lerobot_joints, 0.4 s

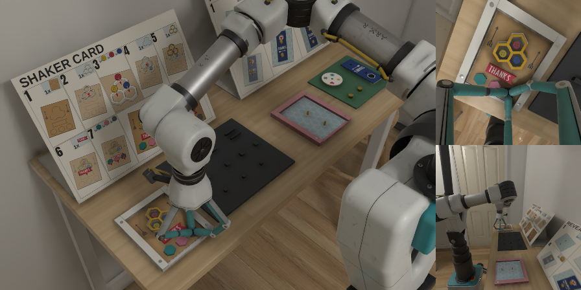R joints 112 0 -111 100 -77 67 3, 362 157 -10, 0 0 -100, 4 -100 0, 5, tips 0 -9 167, 8 4 168, -8 4 168. Torso joints 270. Camera -87 468 808, 54 -46 -71, -65 -76 0
{"j1.pos": 111.9, "j2.pos": -0.4, "j3.pos": -110.6, "j4.pos": 100.4, "j5.pos": -77.3, "j6.pos": 67.3, "j7.pos": 3.2, "grip.pos": 3, "thumb_x.pos": 0.0, "thumb_y.pos": -8.8, "thumb_z.pos": 167.1, "index_x.pos": 8.1, "index_y.pos": 4.1, "index_z.pos": 167.7, "middle_x.pos": -8.0, "middle_y.pos": 4.1, "middle_z.pos": 167.7, "t1.pos": 270.0}

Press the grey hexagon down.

{"j1.pos": 118.1, "j2.pos": 4.8, "j3.pos": -106.2, "j4.pos": 109.7, "j5.pos": -80.8, "j6.pos": 64.7, "j7.pos": 9.7, "grip.pos": 14, "thumb_x.pos": 0.0, "thumb_y.pos": -20.6, "thumb_z.pos": 168.1, "index_x.pos": 17.4, "index_y.pos": 9.9, "index_z.pos": 167.6, "middle_x.pos": -18.0, "middle_y.pos": 10.4, "middle_z.pos": 167.6, "t1.pos": 270.0}
